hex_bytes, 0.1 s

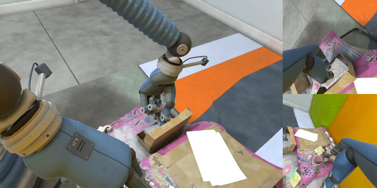R -55 491 214, 0 100 0, 97 0 -23, 154, tips 26 -17 196, 37 167 198, 7 168 200, -22 168 194. L 111 666 546, 7 75 -66, 50 -60 -63, 0, tips 26 -61 197, 30 -89 199, 11 -70 107, -18 -67 96. Camera 741, 4 69 73, 100 -5 0

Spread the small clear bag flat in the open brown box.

8008008008008008000008008008008008008008008008008008008007EA7F37D3800800800FB580080080080080080080080080080780D827
